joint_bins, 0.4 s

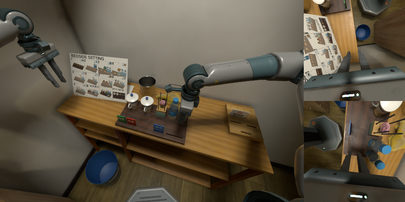R joints 94 43 -102 130 -95 80 18, 464 -174 147, 1 0 -100, 93 -36 1, 24. L joints 94 56 -82 90 92 -101 103, 632 416 277, 0 0 -100, -93 36 0, 30. Torso joints 734. Base. Camera 135 -5 658, 67 -5 -74, -7 -100 0

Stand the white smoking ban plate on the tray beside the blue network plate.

129 173 122 122 126 126 77 47 127 128 128 128 128 129 128 59 129 128 128 128
